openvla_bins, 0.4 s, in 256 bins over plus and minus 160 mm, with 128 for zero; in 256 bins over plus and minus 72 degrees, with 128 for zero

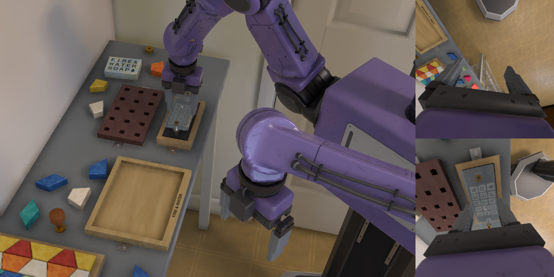R -67 -85 1348, -5 70 71, 98 18 -12, 54. L 70 148 833, -5 70 71, 68 55 -49, 94. Camera 973, 5 -70 -71

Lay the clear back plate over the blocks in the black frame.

128 130 130 128 128 128 120 128 128 128 128 128 128 255
